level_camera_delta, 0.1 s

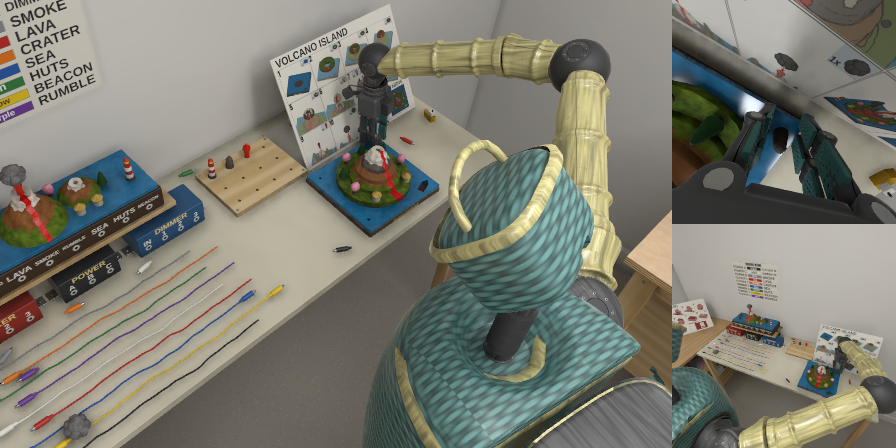R 173 1156 1305, 7 100 -4, 55 -1 84, 34. Base. Camera 1204, 5 76 65, 100 -6 0

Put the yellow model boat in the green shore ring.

R499499500500500500500 B500500500
